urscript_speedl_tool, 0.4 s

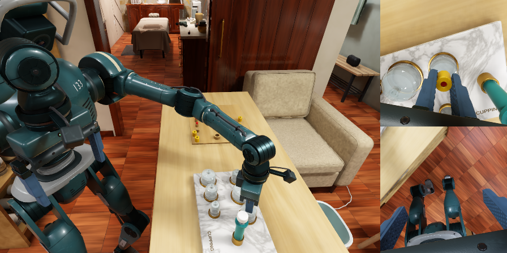R -215 307 285, 0 100 0, -48 0 -88, 110. L 179 555 402, 6 100 -1, -42 2 -91, 20. Base. Camera 637, 0 57 82, 100 0 0

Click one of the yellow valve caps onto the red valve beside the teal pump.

speedl(in_tool([0.000, 0.000, 0.000, 0.00, 0.00, 0.00]), a=5) # right
rq_move(0) # right
speedl(in_tool([-0.001, 0.000, -0.004, 0.00, 0.00, 0.00]), a=5) # left
rq_move(231) # left
set_base([0.000, 0.000, 0.000])
